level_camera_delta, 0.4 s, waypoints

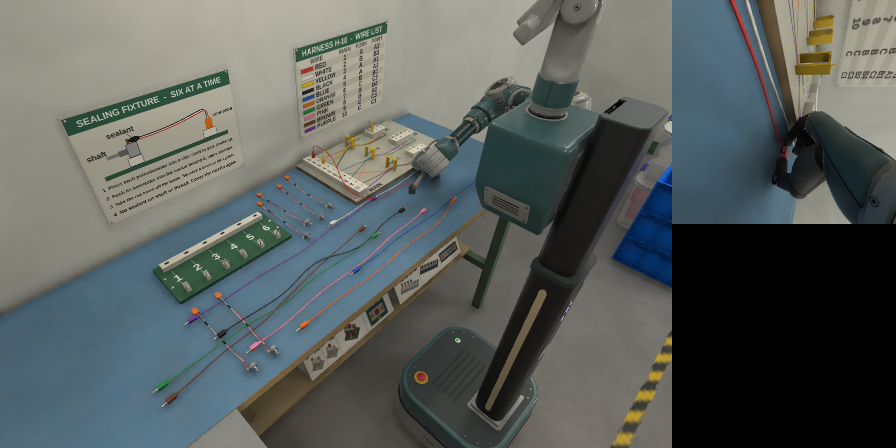R 325 807 1209, 58 70 41, -58 0 81, 9, tips 17 30 106, 18 64 107, 7 44 74, -10 40 66, -22 40 59. Base. Camera 1608, -1 65 76, 100 1 0

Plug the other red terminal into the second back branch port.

R500502499499500500493t500505500i500495500m500499499l500500499 B500500500
